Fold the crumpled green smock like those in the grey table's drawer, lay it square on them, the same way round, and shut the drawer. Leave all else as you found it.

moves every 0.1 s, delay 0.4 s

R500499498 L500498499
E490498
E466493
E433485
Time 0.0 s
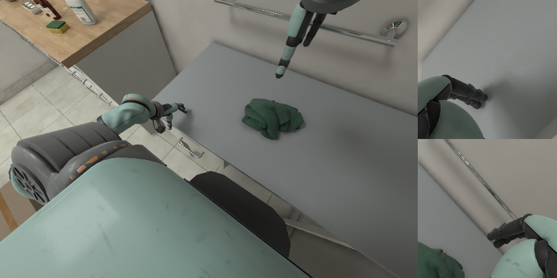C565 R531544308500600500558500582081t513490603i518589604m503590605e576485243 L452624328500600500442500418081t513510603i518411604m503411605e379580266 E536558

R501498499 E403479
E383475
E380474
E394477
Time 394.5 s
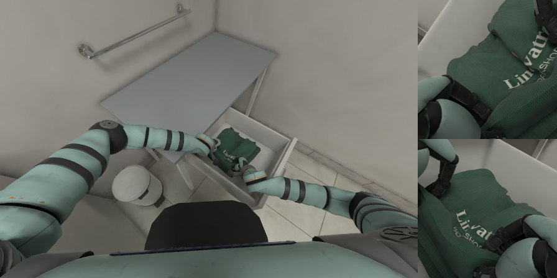C559 R528662305461592509536506593010t511535603i517556605m504560603e605603253 L505662326491600498438493422007t513472605i516452605m504451605e431580295 E497552

R498500497498499502500t503504497i500495498m499502501 L497498497498500501500t501488495i501503498m499497499
R497500496498500502500t502482501i500509500m499509502 L497498497498501502500t499509500i500487501m499487501
R497499496498500502500t501473501i499515500m499511502 L497498497t498517500i498481501m499484501
R497499496498500502500t501472500i500516500m500511502 L497498497498500501500t499519500i498480500m500484501
R497499497498500502500i500510500m500510502 L497498497498500502500t500514499i499484499m500485500
R497499498498500502500t500493500i500503500m500509501 L498497497498500502500t500505499i499488498m500489499
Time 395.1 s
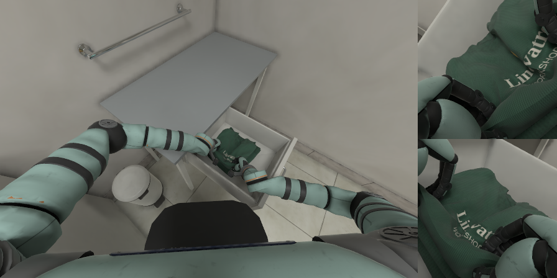C559 R528662304460591507535508593013t511533604i518557605m504561603e605603253 L505662325490599497438491422010t514472605i520451605m504449604e431580296 E497552

R497499498498499502500t500499500m500508501 L498497498m500492499
R497498498498499502500t500502500 L497497498498500501500t500499500
R497498497498500502500t500502500 L497496497498500502500i500499500m501499500
R496497497498500501500e500498505 L497495497499500502500i500502500m501501500
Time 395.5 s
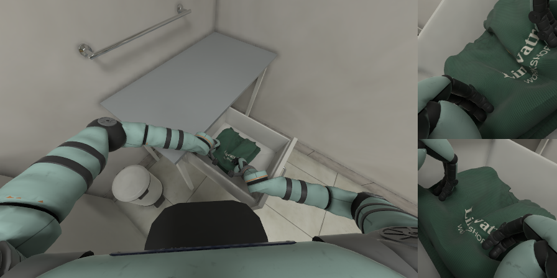C559 R527661303457590505535511593053t513506604i518572605m504570605e606603253 L504661324487599494437487423047t513490604i517430605m503431605e431579297 E497552

R496495496498500501500 L497495496499500501500i500505501m500504500
R496492496m500501501 L496492496499500501500i501506501m500505501
R496490496m500499501 L496489495m500505501
R496489497m500497500 L497488496e497491504
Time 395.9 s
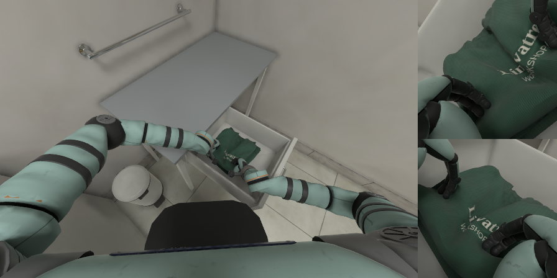C559 R526660302455589503534515593054t513507604i518572605m503575605e606603253 L503660323485599492438484423052t513490604i517425604m504426604e431577297 E497552

R498489498m500497500 L498489498e498491504
R499489498m500496499 L499489498e498493502
R499488499 L499488499e498493502
R499485499501500500500 L499485499501500499500e496492502
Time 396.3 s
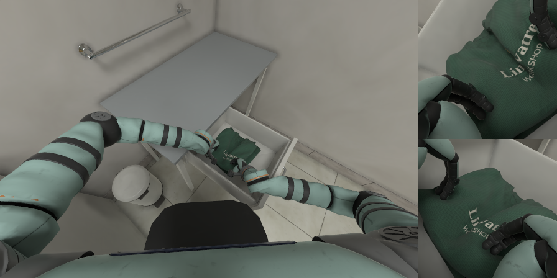C559 R524657300454589501534516592054t513507604i518572605m503576606e606602254 L502657321484598490438482424046t513490604i518431605m504431605e429575298 E497552

R500482499502500499500 L499482499502500498500
R499480500502500498500 L500480499502500498500
R499480500502500497500 L500480499502500498500
R500480500502500498500e499498505 L500480500502500498500
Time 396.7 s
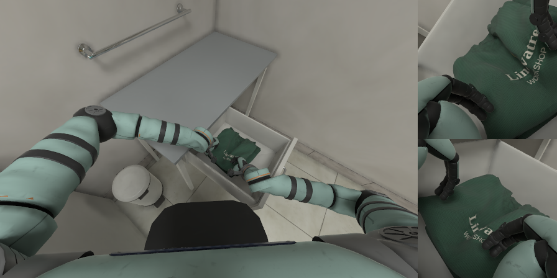C559 R524652300454589501534516593052t513507604i518572605m503572605e606602254 L501652321484598491438483423045t513490604i518432605m504432605e428571299 E497552

R500480499502499498500e501496506 L499480500502499498500
R504480500503495495500e504492508 L495476501502497497500
R508480500503491493500e509486511 L492471502502496496500
R509480500502489492500 L491469503502495495500
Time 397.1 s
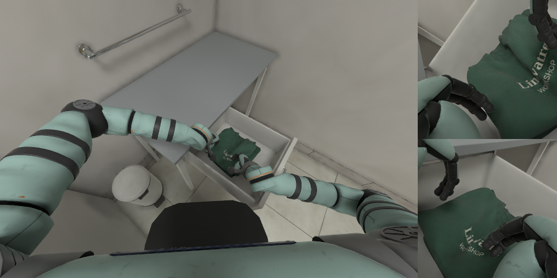C559 R524644300457590504535512593052t513507604i518572605m503572605e607601255 L501644321487599494437487423045t513490604i518432605m504432605e425567300 E497552

R510480501502489492500 L491469504502494495500
R509480501503489493500e510484505 L491469503502494495500
R509481501503489493500e502509480 L490471503502494496500
R513487501502489494500e496526456 L483477503502494497500
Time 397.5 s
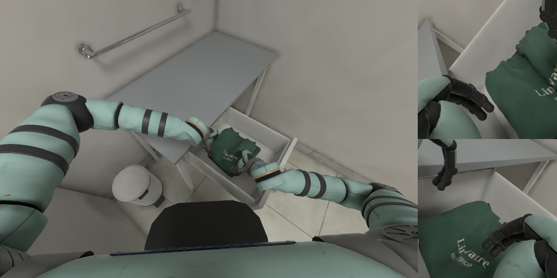C559 R527636300464593504526506596052t513507604i518572605m503572605e609597258 L499632322493600497441493420045t513490604i518432605m504432605e420561300 E497552

R518494502503489495500e499519456 L477484503503495498500
R518496503504489496500e508501471 L474488504503495499500
R517497503504489496500e516485487 L473489504502494499500
R517497503504490496500 L474488505502494499500
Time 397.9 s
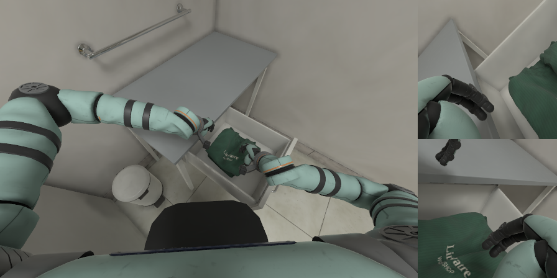C559 R532628301474596502510501600052t513507604i518572605m503572605e612594257 L495620324500600500448500414045t513490604i518432605m504432605e413555299 E497552

R518496503503490496500 L474488505503494499500
R518496503503489496500 L474488504503495499500
R516496503503490497500 L476489503502495499500
R510497501502494498500 L485493501e491492494
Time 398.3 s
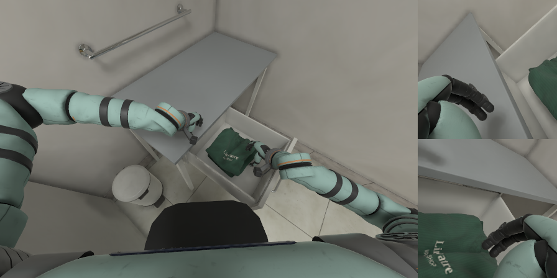C559 R540627303479598503492495600052t513507604i518572605m503572605e616596244 L484615327502600504456504410045t513490604i518432605m504432605e402551295 E497552

hold
hold
L500498499
hold
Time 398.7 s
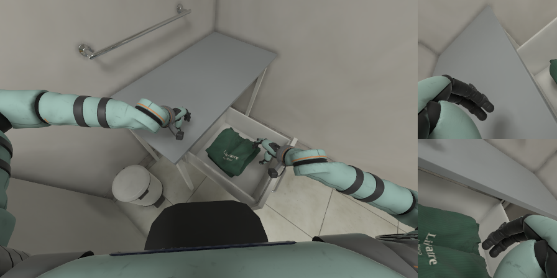C559 R548625305484599504477492597052t513507604i518572605m503572605e624583242 L473610329503600508463508407045t513490604i518432605m504432605e393548289 E497552

hold
hold
R500500498 L500499499
hold
hold
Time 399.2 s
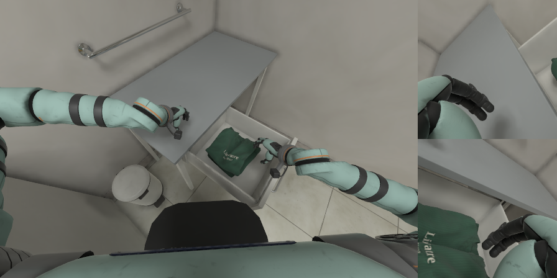C559 R548625304484599505476492597052t513507604i518572605m503572605e625581242 L473610328503600507463508407045t513490604i518432605m504432605e393546288 E497552

hold
R499501504499503502500t500494500i500505500m500505500 L511501500500502501500t500506500i500494500m500494500
R498503508499507503500t500491500i500509500m500509500 L522503501499504501500t500511500i500489500m500488500
R499503510499508503500 L525504502499504501500t500512500i500489500
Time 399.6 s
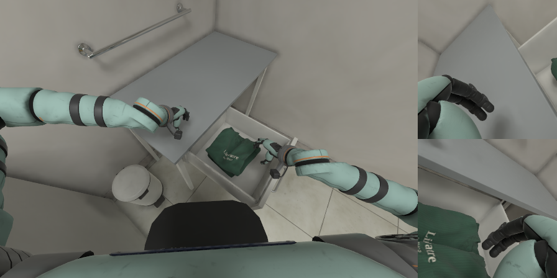C559 R548625304484599505476492597052t513507604i518572605m503572605e625581241 L473610329503600507463508407045t513490604i518432605m504432605e393546288 E497552

R499503510499508503500 L525504502499504501500t500508500
R498503509499508504500 L525504501499505502500m500497500
R498504509499508504500 L524503501499505502500
R498503509499508503500 L524503502500505501500
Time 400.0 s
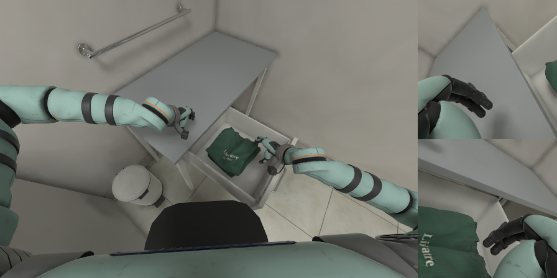C559 R548627307482598504483492598064t512501604i518578605m503578605e624584242 L479611329502600506460507409060t512496604i518424605m504424606e397547292 E497552

R498503510499508503500 L524504502499505501500
R498504510498508504500 L525504501499505501500
R499504509498508504500 L525503501499504501500e524501508
R499503509499508503500 L524503502499504501500e524500507
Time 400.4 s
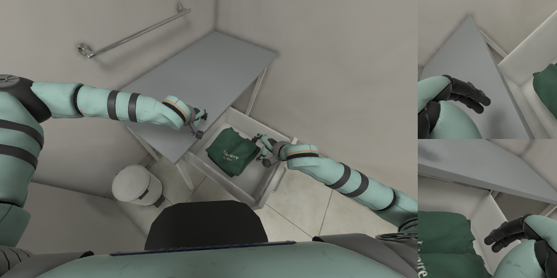C559 R547629311476597505496494600070t512498604i518581605m503581605e621589243 L490613330500600504453504412070t512502604i518420605m504420606e407549297 E497552

R498503509499508503500 L523505502500505501500
R498505508499507503500 L518511504500504501500
R498507506500506502500 L511517507
R498508506500505502500 L509519508500502500500
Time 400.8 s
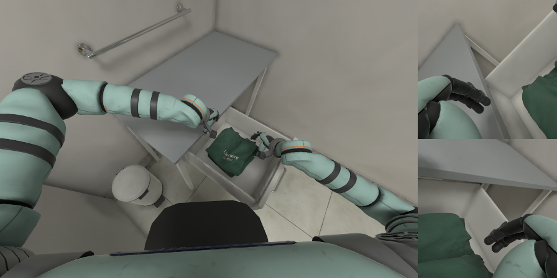C559 R547631316472596505508497600070t512498604i518581605m503581605e617594244 L502616331498600502447501415070t512502604i518420605m504420606e417551301 E497552

R498508506499505502500 L509520508500503500500
R498507506499505502500 L509520508500502500500
R498507505499505502500 L509520508500502501500
R497508505499505502500 L509519508500503501500
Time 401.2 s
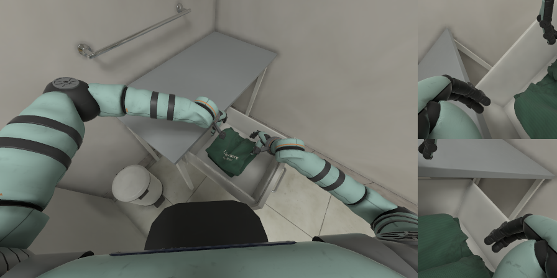C559 R546635320468595507519499598070t512498604i518581605m503581605e613599245 L509622334496600502443499418070t512502604i518420605m504420606e426555303 E497552

R498508506500506502500 L509519508
R498507506500506502500 L509519508500502500500
R498508505499505502500 L510519508501502500500
R498508506499505502500 L510519508501502500500e521511496
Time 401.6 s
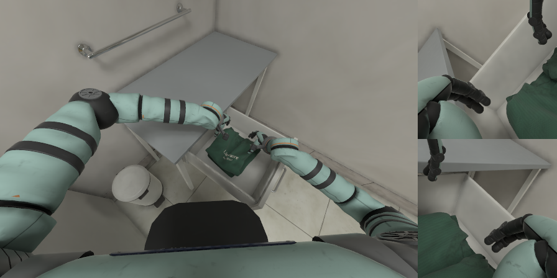C559 R545639323466594508526502596070t512498604i518581605m503581605e609602245 L514632338495600501439498420070t512502604i518420605m504420606e433561302 E497552

R498508505499505502500 L509519508500502500500
R499510503500503501500 L505517504
R499512500 L501516500
R499513499e499501500 L499515499
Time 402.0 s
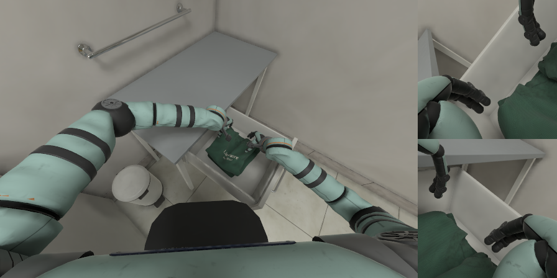C559 R545643326463593510534504594070t512498604i518581605m503581605e605606245 L518642342494600501437497422070t512502604i518420605m504420606e440567301 E497552

R500514499e499500500 L498515499
R500514499e497502499 L499515499
R499513499e497503499 L500514499
R499510499 L499510499
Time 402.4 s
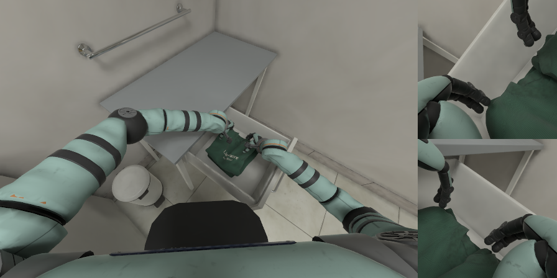C559 R544649327462592511538505593070t512498604i518581605m503581605e602608245 L520650344494600501436497423070t512502604i518420605m504420606e447572299 E497552

R499506499 L499505499
R499505499 L499503499
R499504499 L499504498
R500504499 L499504499
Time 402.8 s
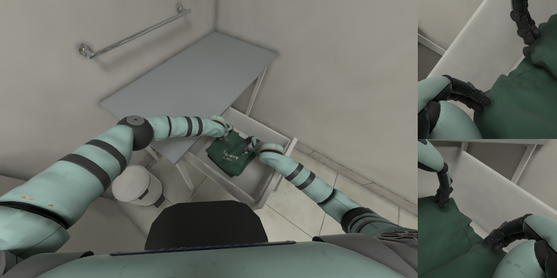C559 R544655327462592511538505593070t512498604i518581605m503581605e601609245 L520657344494600501436497423070t512502604i518420605m504420606e450577296 E497552

R500505499 L499504499
R499505499 L499504498
R499504499 L499504499
R500504499 L499504499
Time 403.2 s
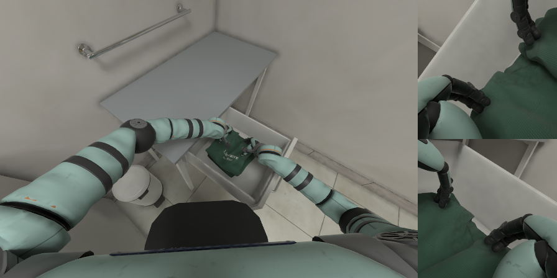C559 R544658327462592511538505593070t512498604i518581605m503581605e601609244 L520660344494600501436497423070t512502604i518420605m504420606e451579295 E497552

R500504500 L499503499
R499502500 L499502499m499500499
hold
hold
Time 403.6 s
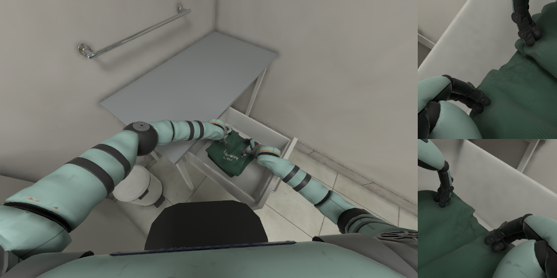C559 R544661327462592511537505593070t513498604i518581605m503581605e600610244 L520662344494600501436497423070t512502604i518420605m504420606e452580294 E497552

Lt501499500m500499500
Li499499500
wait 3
Lt501500501m500499501
hold
Rm500500501 Li501500501
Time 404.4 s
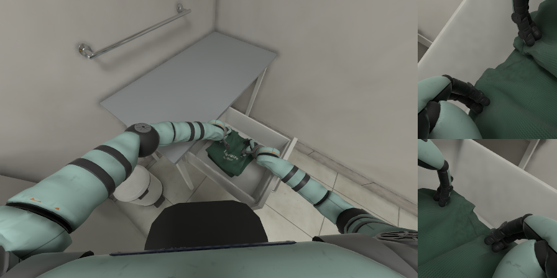C559 R544662328462592511538505593070t513498604i518581605m504581605e599610244 L520663345494600501436497423070t513502604i517419605m503419605e453581294 E497552

hold
R500499499 Li500502500
R501500498 Lt500495501i500505500m500502500
R502500497t500500501 Lt500490501i500508500m500504500
R503500496 Lt500487501i500508501m500504500
R503500496m499500499 Lt500490500
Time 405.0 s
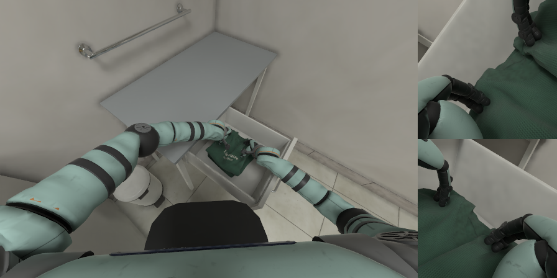C559 R544662328462592511538505593070t513498604i518581605m504581606e599610244 L520663345494600501436497423070t513502605i518419606m503419606e453581294 E497552

R503500496500501500500t499501500i500499500m499501499 Lt500496500i500502500
R503500496t499505501i500496501m499499500 Lt500501499i500499499
R503500496t499510501i500493501m499497500 Lt500503499i500498499
R504500496t499510501i500493501
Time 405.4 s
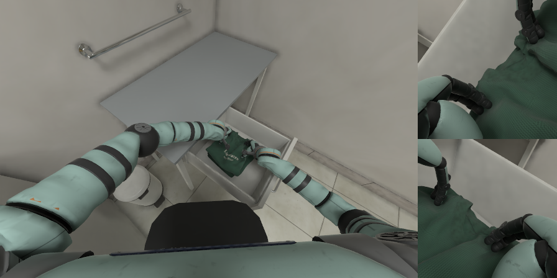C559 R545663327462592511538505593070t513498605i518581605m504581606e600610243 L520663345494600501436497423060t513497606i518426606m503422606e453581294 E497552

R504500496t499508500 Lm500502500
R503500496t499504499
R503501496t499501499i500500499
R503501496t499498499i500501499 Lt500501500
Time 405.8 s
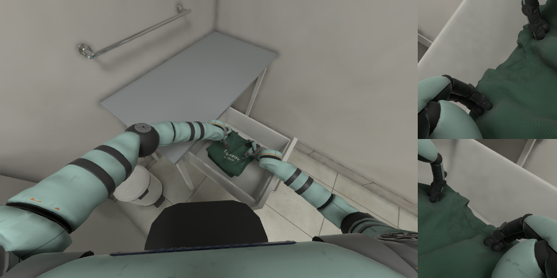C559 R547663325462592511538505592065t514501606i518577606m504581605e601610241 L520663345494600501436497423058t512495605i518426606m503423606e453581294 E497552

R503500496m499497500
R503501496m499496500
R503501495t498499500
R503501495t498499500
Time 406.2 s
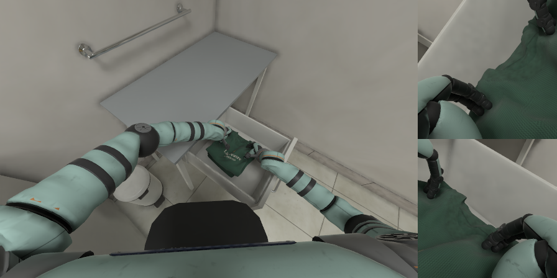C559 R548663324462592511538505592056t514508606i518573606m504580605e602609240 L520663345494600501436497423058t512496605i518426606m503424606e453581294 E497552

Rt498498500
Lt500502500
Rm499498501
hold
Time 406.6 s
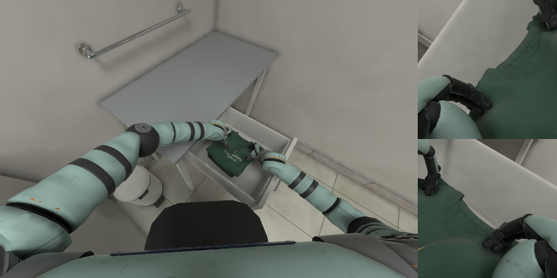C559 R550663323462592511538504592058t514506605i518574606m505579605e603609238 L520663345494600501436497423059t512496605i518426606m503424606e453581294 E497552

hold
Rt499499499i500501500m498498500
hold
hold
hold
Ri500499500
hold
Rm498497500
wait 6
R500497499 L499496499500501501500
R500494499 L499493498
R500492499499500501500 L500492498
R499491499t500501500e505495504 L500491499
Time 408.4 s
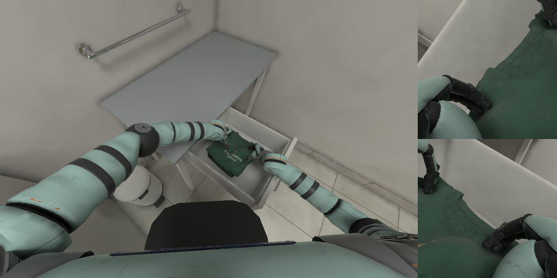C559 R550663322462592511538504592060t513503604i518574606m505578605e604608238 L520663345494600501436497423060t512497605i518426605m503424606e453581294 E497552

R499490499 L499491498
R499490499 L498491498
R499491499i500499500m500499500 L499491498
R500491499t500495500i500506500m500504500 L499491498t500504500i500494500m500495500
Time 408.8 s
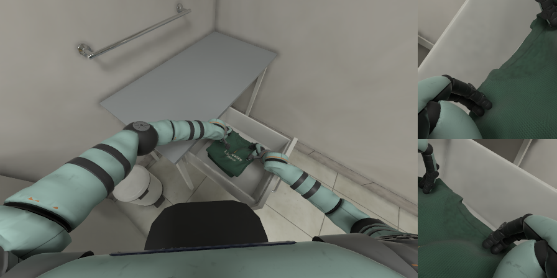C559 R550662322462592511538505592059t513503604i518574606m504576605e604608238 L520662344493600501435496424060t512497605i518426605m503424606e452580294 E497552

R500488499500498499500t500494500i500507500m500505500 L498486497
R500485499501495498500 L497480495
R500484499502494497500 L496478494e489484508
R500484498502494498500 L495478494i500499500
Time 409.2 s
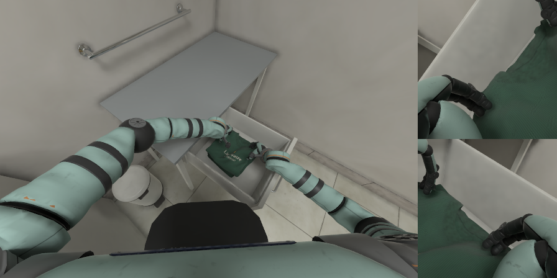C559 R550658322461592510538506592058t513504604i518574606m503576605e606606239 L520658344493600501435496424060t512498605i518426605m503425606e450578296 E497552

R501484498502495498500 L496477495
R500484498502495498500 L496477495
R500484498502494498500 L496478494
R501484499502494497500 L495478494
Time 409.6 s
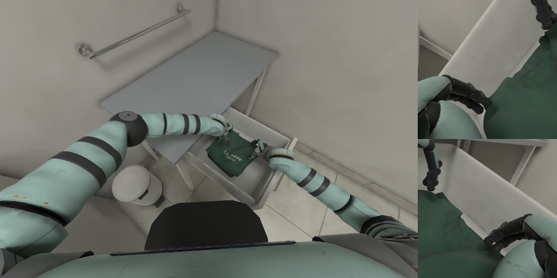C559 R551653322463593510533503594069t513498604i518580606m503580605e609604240 L519651343493600501435497424069t512502605i518420606m503420606e446573298 E497552

R503484498503492497500 L490477493500498499500
R506484498503490496500 L485476490500497499500
R508484497503490496500 L484476489500496499500
R509485497504489496500e516475504 L484477489500495499500
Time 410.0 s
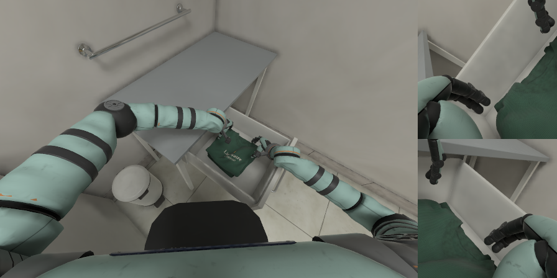C559 R551646321466593509524499597070t513498604i518580606m503580605e613599241 L518642341493600501435497424070t512502605i518419606m503420606e441567301 E497552

R508485497504489496500e516473504 L483477489500496499500
R508484497504489495500 L483476490500496499500
R508484497504489495500 L483476490500495499500
R508485497503489496500 L482478490501495499500e483484499
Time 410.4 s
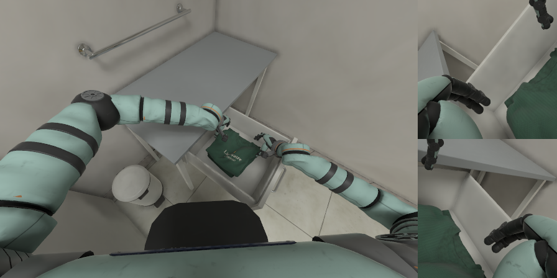C559 R554640320470595509511494599070t513498604i518580606m503580605e619592242 L513632337495600501439498421070t512502605i518419606m503420606e432561302 E497552

R508489496503490496500 L477483492501495499500
R509493494503491497500 L472488495501494499500
R509495493503492497500 L470491496501494499500
R508495493503492496500 L469491496501494499500
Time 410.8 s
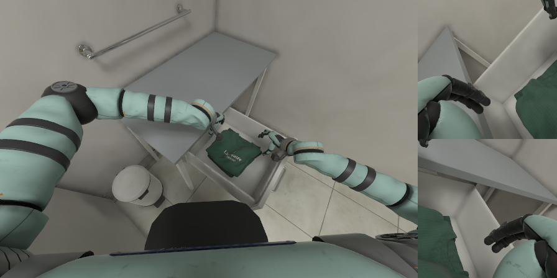C559 R558634320475596510493488599070t513498604i518580606m503580605e625580243 L505622333497600502444500417070t512502605i518419606m503420606e423555302 E497552

R509495493503491496500 L469491496501494498500
R509496493503491497500 L469492496502494498500
R509496493503491497500 L470491496502494499500
R509495494503492496500 L470491496501494499500
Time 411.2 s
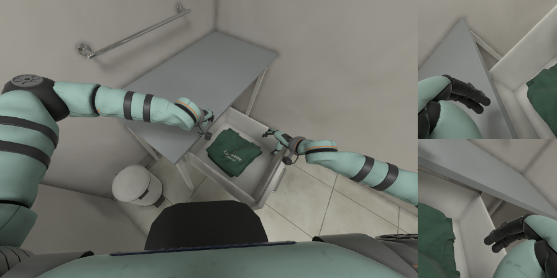C559 R562630318478597511478484596070t513498604i518580606m503580605e629570242 L494616330498600504452502412070t512502605i518419606m503420606e412551299 E497552

R509495493503492496500 L469491496501494498500e476491484
R508495493503492497500 L471492496502494498500e478491484
R504496496502495498500 L483494497501496499500
hold
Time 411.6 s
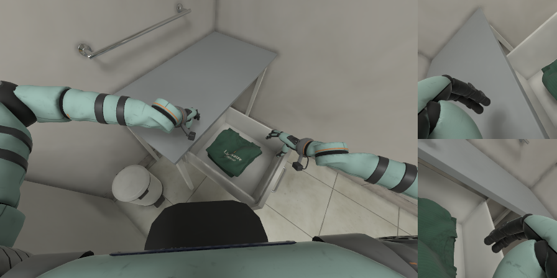C559 R567629315482597513464481591070t513498604i518580606m503580605e632561241 L481612329501600506460506408070t512502605i518419606m503420606e400549293 E497552

R500499499 L500499500
L500499500
hold
hold
